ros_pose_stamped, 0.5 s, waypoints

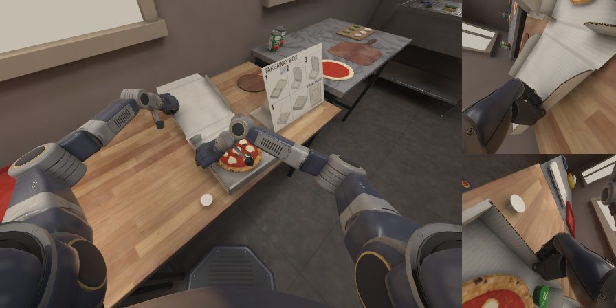R 464 100 41, 34 25 -91, -60 80 0, 0, tips 15 38 124, 21 50 125, 3 51 125, -12 51 122, -27 49 109. L 732 292 78, 43 32 -84, -60 80 0, 0, tips 15 -39 124, 20 -52 125, 4 -52 125, -12 -51 122, -28 -50 110. Base. Head 0 54. Camera 108 2 601, 59 0 -81, 0 -100 0
right_pose: {position: {x: 0.4643, y: 0.0995, z: 0.0409}, orientation: {x: -0.311, y: 0.926, z: 0.067, w: 0.204}}
right_gripper: {position: 0.0000}
right_thumb: {thumb_x: 0.0151, thumb_y: 0.0385, thumb_z: 0.1243}
right_index: {index_x: 0.0206, index_y: 0.0504, index_z: 0.1248}
right_middle: {middle_x: 0.0030, middle_y: 0.0510, middle_z: 0.1250}
right_ring: {ring_x: -0.0125, ring_y: 0.0512, ring_z: 0.1216}
right_little: {little_x: -0.0275, little_y: 0.0490, little_z: 0.1093}
left_pose: {position: {x: 0.7318, y: 0.2918, z: 0.0784}, orientation: {x: -0.301, y: 0.911, z: 0.088, w: 0.266}}
left_gripper: {position: 0.0000}
left_thumb: {thumb_x: 0.0152, thumb_y: -0.0393, thumb_z: 0.1244}
left_index: {index_x: 0.0203, index_y: -0.0519, index_z: 0.1247}
left_middle: {middle_x: 0.0040, middle_y: -0.0516, middle_z: 0.1254}
left_ring: {ring_x: -0.0123, ring_y: -0.0510, ring_z: 0.1218}
left_little: {little_x: -0.0276, little_y: -0.0497, little_z: 0.1096}
base: {forward: 0.0000, left: 0.0000, turn_left: 0.000}
head: {pan: 0.001, tilt: 0.941}

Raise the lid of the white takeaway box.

right_pose: {position: {x: 0.4650, y: 0.1000, z: 0.0421}, orientation: {x: -0.308, y: 0.927, z: 0.068, w: 0.204}}
right_gripper: {position: 0.0004}
right_thumb: {thumb_x: 0.0188, thumb_y: 0.0672, thumb_z: 0.1106}
right_index: {index_x: 0.0192, index_y: 0.0374, index_z: 0.1197}
right_middle: {middle_x: 0.0048, middle_y: 0.0439, middle_z: 0.1210}
right_ring: {ring_x: -0.0117, ring_y: 0.0468, ring_z: 0.1197}
right_little: {little_x: -0.0274, little_y: 0.0489, little_z: 0.1093}
left_pose: {position: {x: 0.6816, y: 0.2541, z: 0.1559}, orientation: {x: -0.291, y: 0.870, z: 0.126, w: 0.378}}
left_thumb: {thumb_x: 0.0182, thumb_y: -0.0672, thumb_z: 0.1115}
left_index: {index_x: 0.0202, index_y: -0.0407, index_z: 0.1197}
left_middle: {middle_x: 0.0050, middle_y: -0.0426, middle_z: 0.1205}
left_ring: {ring_x: -0.0116, ring_y: -0.0467, ring_z: 0.1202}
left_little: {little_x: -0.0275, little_y: -0.0492, little_z: 0.1091}
base: {forward: 0.0001, left: 0.0000, turn_left: 0.000}
